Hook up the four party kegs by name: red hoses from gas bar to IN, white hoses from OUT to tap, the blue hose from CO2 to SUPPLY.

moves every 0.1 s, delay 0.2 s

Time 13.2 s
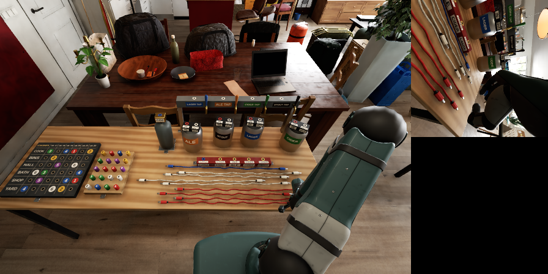C549 R612704337557582500507496600014t517526606i517568608m506544574e589572316

hold
hold
R500505500
R500512500
R500521500
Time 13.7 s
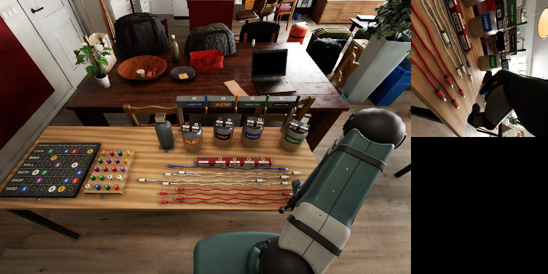C549 R612705337557582499507496600014t517526606i517568608m506544574e590573316

R501527501
R500532500500501501500
R500533500
R500532500
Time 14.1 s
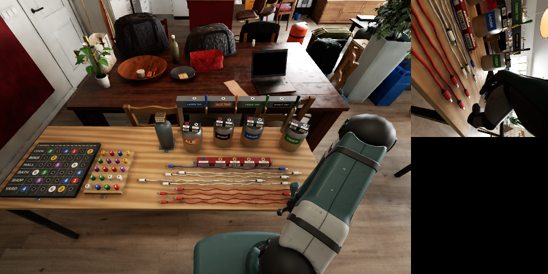C549 R612716337557582499507496600014t517526606i517568608m506544574e593584320

R500530500
R500524500
R500515501
R500507501501501501500
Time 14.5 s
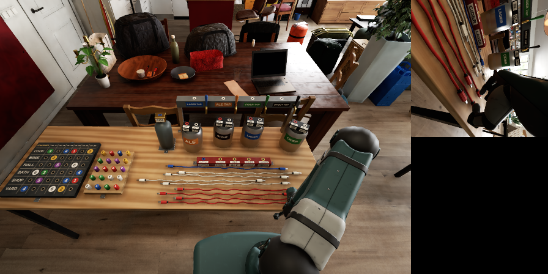C549 R612728337556583499508496600014t517526606i517568608m506544574e596597323

R499503500
R500501500500500500500
R500500500
hold
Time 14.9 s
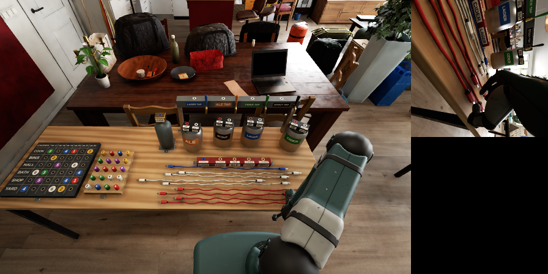C549 R612730337556583499509495600014t517526606i517568608m506544574e596599324

hold
R500507503500499500500t500502500i500498500
R500514506t500507498i501493497m500500497
R500514505t500503499i501497499m500500499
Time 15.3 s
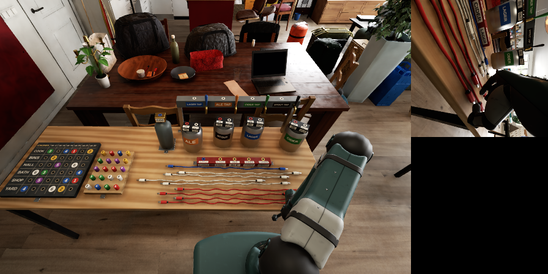C549 R613732338556583499508496600013t517527606i517567608m506544574e596600324

R500509501t500508497i501493497m500500497
R499504493500501500500t500497502i499503502m500500502
R499502488500502500500t500496502
R499504492t500495502i499504502
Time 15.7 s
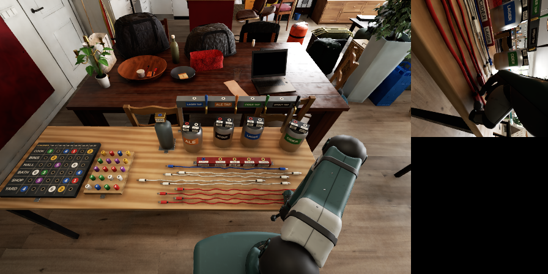C549 R613735338556583499508496600005t517533604i518562606m506543572e597605324

R499506500500500500500
R500504503
R500502502
hold
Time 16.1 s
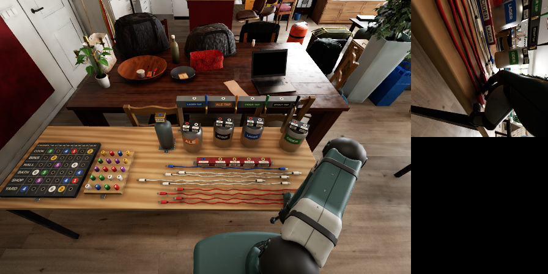C549 R612737336556583499509496600011t516528606i517566608m506543574e597606324

hold
Rt502505500i501495500
hold
hold
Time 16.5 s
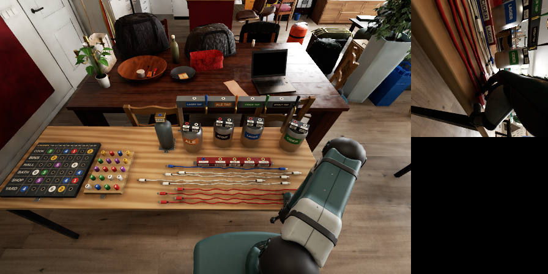C549 R612737337556583499509496600011t516529606i517565608m506543574e597606324

Ri501495500
Ri500495500
Rt500501501i500495500
Rt500499500i500498499
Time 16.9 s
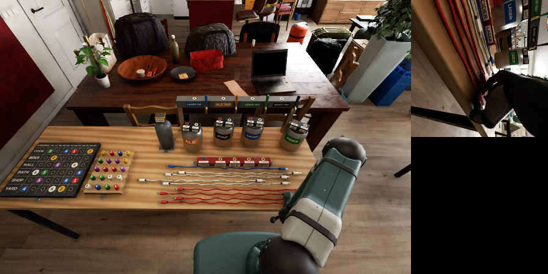C549 R612737337556583499509495600005t517533606i518562608m506543574e597606324

Rt501510495i502488494m500500498
Rt503520489i505480487m500500497
Rt504524485i506476483m500500497
R500500499m500500497
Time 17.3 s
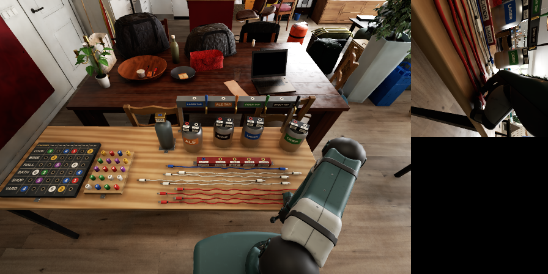C549 R612737337556583499509495599002t518535605i518560607m506543572e597606324

R500496499m500500497
R501491499t503523485m500500497
R501487499t502521487i505478485m500500497
R500488499t501517490i504481488m500500497
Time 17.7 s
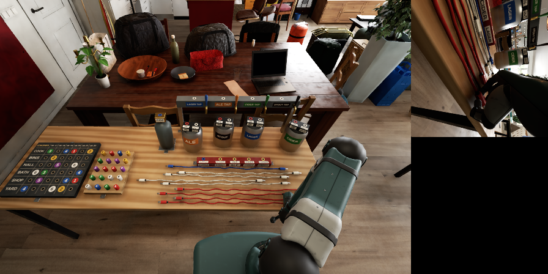C549 R612734337556583499509496600001t519536605i518560608m506543568e597604324

R500493500t501513493i503484491m500500497
R500497500t501510495i503487494m500500497
Rm500500497
Ri500488493m500501498
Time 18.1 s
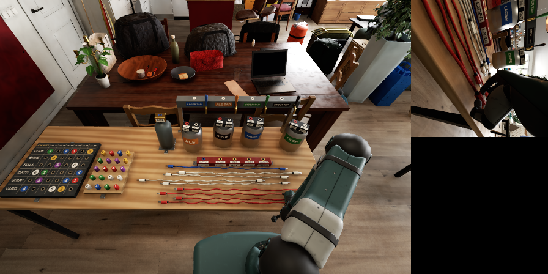C549 R612732336556583499509496600001t518535605i520560608m506543565e597601324

hold
hold
hold
R500496500501502501500
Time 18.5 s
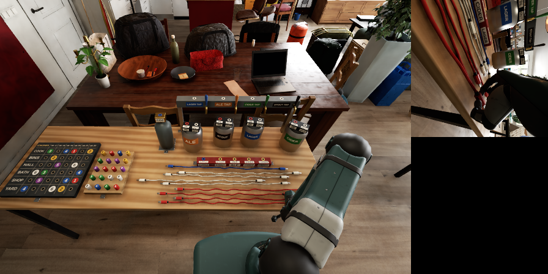C549 R612732336556583499509496600002t518535606i518559608m506544563e597601324

R501491500504504503500
R501484500507508505500
R501479500509510507500
R500477503511512509500
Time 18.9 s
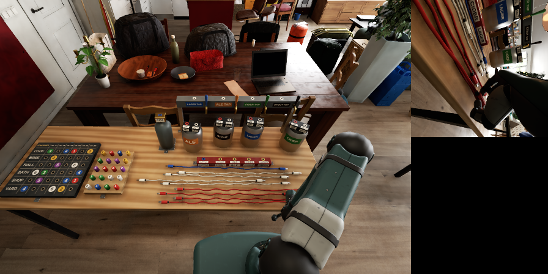C549 R612727337551586500517489598002t518535606i518559608m506544563e597598323

R498478506513512510500
R495481511514511510500
R493485516514509511500
R491489522514508511500
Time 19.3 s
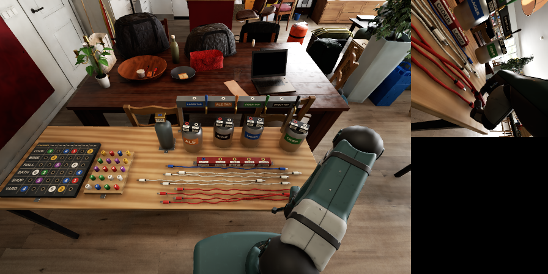C549 R611719339541591508533477592002t518535606i518559608m506544563e595590321

R489492525514508512500
R488492526514507512500
R489492526514507512500
R488492526514507513500
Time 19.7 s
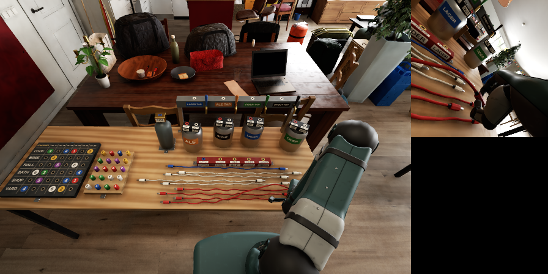C549 R606716349527594522548467581002t518535606i518559608m506544563e591588324

R488493525514507514500
R488493525514506514500
R489494526513506514500
R488494526513506514500
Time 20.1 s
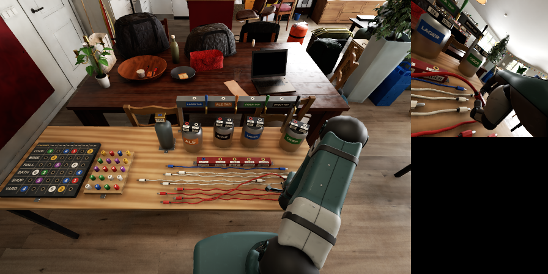C549 R601712361512591539562462569002t518535606i518559608m506544563e586588327

R488494525513506514500
R489496525513506515500
R490498525513505515500
R490500526512505515500
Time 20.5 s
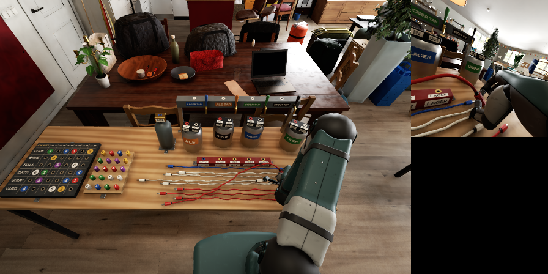C549 R596710372497583555575465556002t518535606i518559608m506544563e581589330

R490502526512505515500
R491503526512505516500
R492505526511505516500
R492506526511504516500
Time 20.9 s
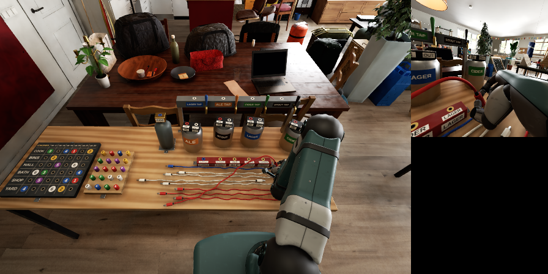C549 R591710385483568571587476544002t518535606i518559608m506544563e578594334

R491506526511504516500
R492506526511504517500
R492506526511504517500
R492510523510503515500
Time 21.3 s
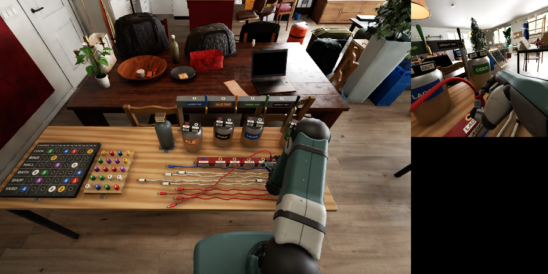C549 R588712395474553581593490537002t518535606i518559608m506544563e574601337

R494513520508503513500m500501499
R496515513505502509500t502513494i503487492
R499514505t502515492i503485490
R500509500
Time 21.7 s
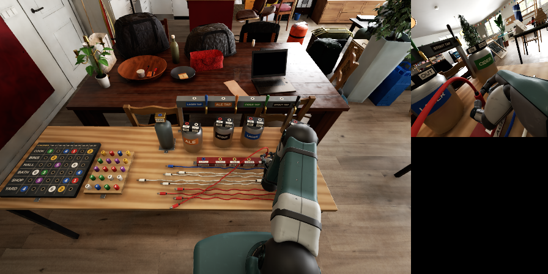C549 R584716403469538587595503532002t518535606i519559608m506545562e571610340

Rt502511495i499488493
Rt503511495
R501500500
hold
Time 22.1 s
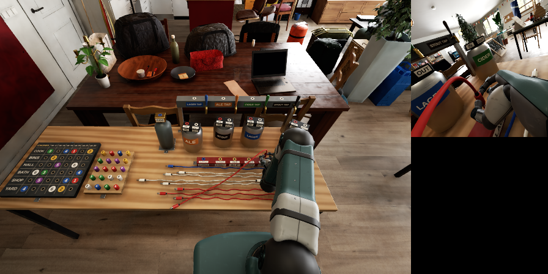C549 R584719404469538587595504532002t517535606i518559608m506545562e571613340

hold
hold
hold
R500504499
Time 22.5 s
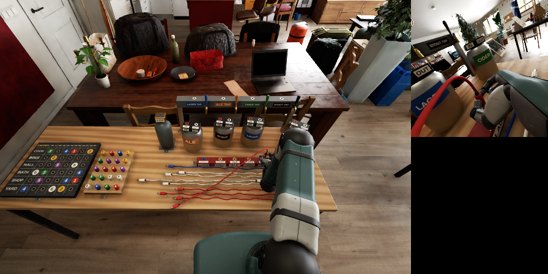C549 R585719404469538587595504532002t518535606i518559608m506545562e571613340

R500507499
R500509500
R500507500499500500500
R499505500498499497500
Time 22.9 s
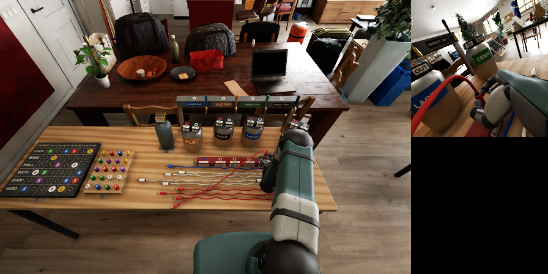C549 R585722404469538587595504532002t518535606i518559608m506545562e571615340

R499504501496498495500
R499506501497498496500
R499509500t502512494i503487492
R499508499t502515492i504485490
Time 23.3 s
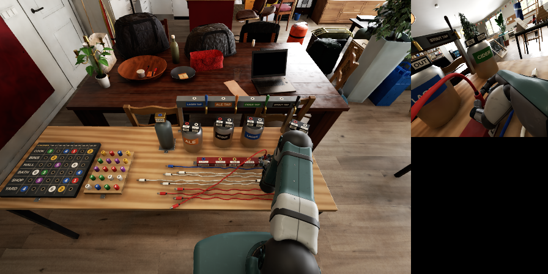C549 R584723404469542585594500534002t519535606i518559608m506545562e571616340

Rt502517491i503483489
Rt502520489i503481487
Rt502522487i505479485
Rt502524485i505477483
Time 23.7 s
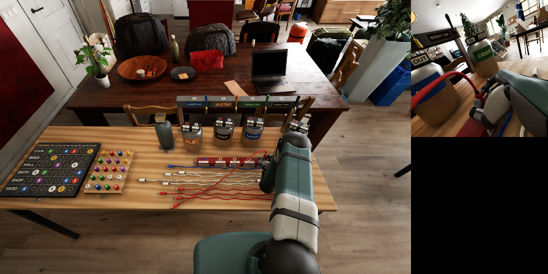C549 R584724404469543585594499534002t520535605i518559608m506545562e571617340

Rt502519488i505480487
R500501499t500508496i501492496
R501500500t500499500i500501500
R501498500t500497500i500503500
R500495500t500496500i500504500
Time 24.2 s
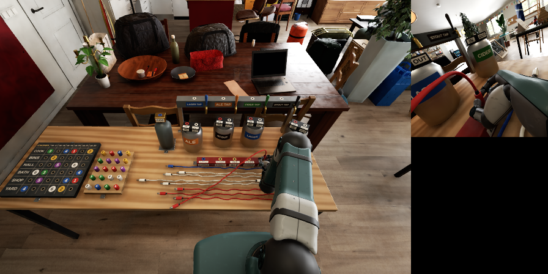C549 R584724404469543585594500534002t519535605i518560608m506545562e571617340

R500490501501500501500
R500485501
R500486501501500500500i499501500m500499504
R500491500t499499501m500498507
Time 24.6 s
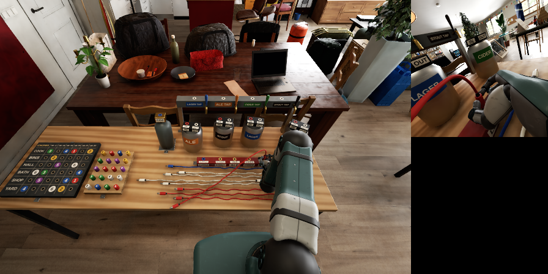C549 R585721404469542585594500534009t519531605i518564608m506545562e571613340

Rm500499508
Rt498499501m500499507
R500500500m500500505
Rm500500502
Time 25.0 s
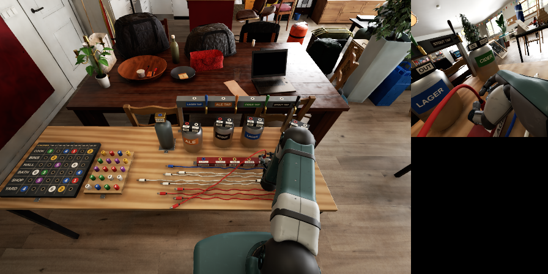C549 R585718404469542585594500534009t519530606i518564608m506544570e571611340

Rt500505500i501495500m500500502
R500501500
R500502500i501495500
Rt500502500i500495500
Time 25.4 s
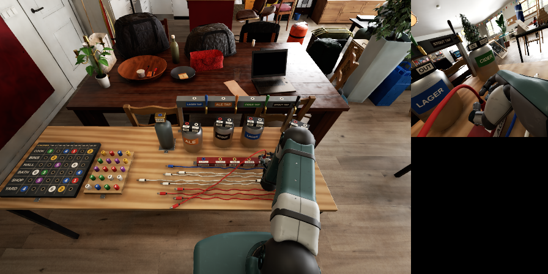C549 R585718404469542585594500534006t518531606i518562608m506543573e571611340

Ri500495500
Rt500501500i501495500
Rt500502500i501494500
Rt500501500i500497499
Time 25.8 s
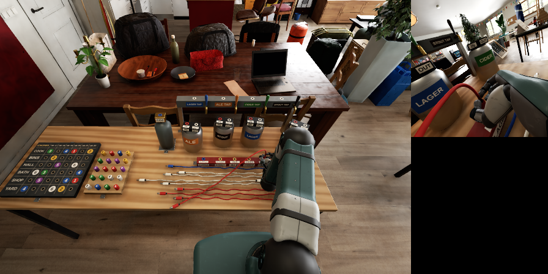C549 R585719404469542585594500534000t518535606i519556608m506543574e571612340

Rt501508495i502491494m500501499
R500501500t502519488i504483487m500500497
Rt504526482i505477480
R500502499t503524483i503478482m500500497
